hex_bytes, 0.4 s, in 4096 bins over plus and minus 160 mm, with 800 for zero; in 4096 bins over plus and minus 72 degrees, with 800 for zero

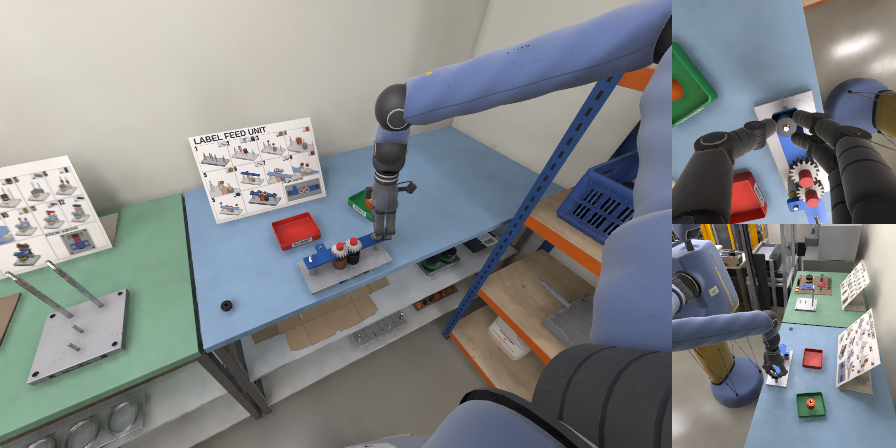R 125 569 566, 0 100 0, 10 0 -100, 19, tips 0 -21 176, 15 21 178, -15 21 177. Base. Camera 674, 0 70 72, 100 0 0

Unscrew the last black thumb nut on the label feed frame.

7DE8078028067F5371F8F800800800800800800800800800800800800
